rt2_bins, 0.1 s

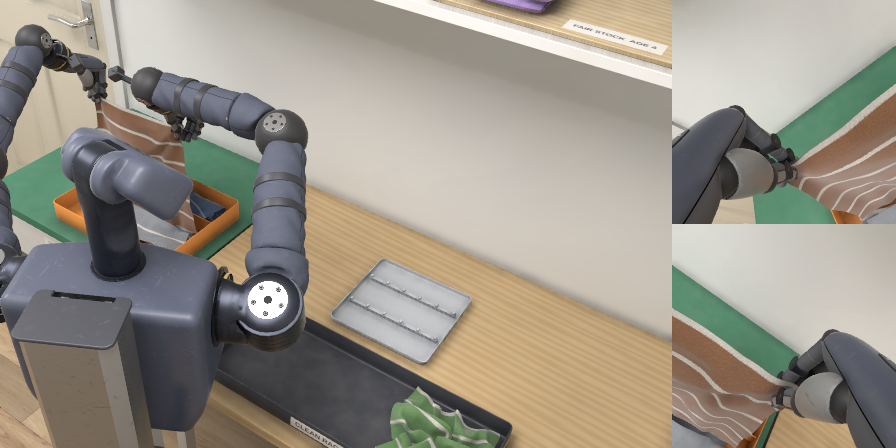R 633 77 293, 12 10 -99, 92 -38 7, 0, tips 14 45 125, 20 55 127, 3 49 126, -12 47 122, -28 49 110. L 753 301 293, 9 -5 -99, -87 48 -11, 0, tips 16 -47 124, 23 -55 127, 3 -45 124, -12 -47 122, -28 -49 109. Camera -746 -367 1183, 78 5 -62, 10 -99 5

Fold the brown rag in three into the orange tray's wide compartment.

0 127 128 125 128 128 128 255 128 128 128 128 128 128 128 128 128 128 128 128 128 128 128 127 129 125 128 128 128 255 128 128 128 128 128 128 128 128 128 128 128 128 128 128 128
